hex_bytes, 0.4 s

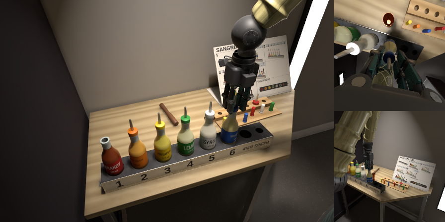R 200 397 528, -1 100 0, 96 1 27, 34. Camera 623, -4 61 79, 100 6 0

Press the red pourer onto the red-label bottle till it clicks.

7FD8016CE800800800976
